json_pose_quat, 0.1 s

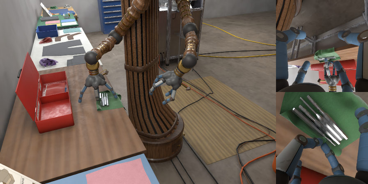R -128 -634 890, 0 0 -100, 62 -79 0, 0, tips 0 -10 175, 116 0 177, 0 8 174, -116 0 177. L 241 -474 932, -56 -12 -82, 71 -57 -40, 119, tips 0 70 179, 70 0 179, 0 -69 179, -69 0 179. Base. Camera 654 -1505 1599, -42 75 -51, 88 47 -3
{"right": {"position": [-0.128, -0.634, 0.890], "rotation": [0.000, -0.945, -0.326, -0.001], "gripper": 0.000, "thumb": [0.000, -0.010, 0.175], "index": [0.116, 0.000, 0.177], "middle": [0.000, 0.008, 0.174], "ring": [-0.116, 0.000, 0.177]}, "left": {"position": [0.241, -0.474, 0.932], "rotation": [0.084, -0.840, -0.453, 0.286], "gripper": 0.119, "thumb": [0.000, 0.070, 0.179], "index": [0.070, 0.000, 0.179], "middle": [0.000, -0.069, 0.179], "ring": [-0.069, 0.000, 0.179]}, "base": [0.000, 0.000, 0.000]}

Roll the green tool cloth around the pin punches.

{"right": {"position": [-0.126, -0.632, 0.895], "rotation": [0.001, -0.945, -0.326, -0.001], "thumb": [0.000, 0.002, 0.167], "middle": [0.000, -0.009, 0.161]}, "left": {"thumb": [0.000, 0.069, 0.179], "index": [0.069, 0.000, 0.179], "middle": [0.000, -0.070, 0.179]}}
